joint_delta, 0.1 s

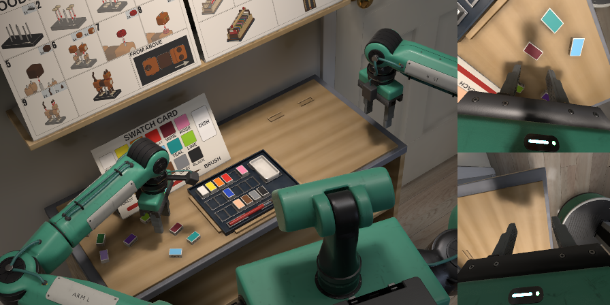R joints 112 57 -100 97 -77 97 -66, 587 -359 120, -1 0 -100, -97 -26 1, 60. L joints 92 51 -82 114 95 -98 -60, 524 234 51, 0 0 -100, -85 53 0, 44. Torso joints 439. Base. Camera -605 333 1331, 70 -17 -70, -32 -95 -8

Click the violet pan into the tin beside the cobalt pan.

R499500499500499499500500 L492558503501494499347500 T501 B500500500
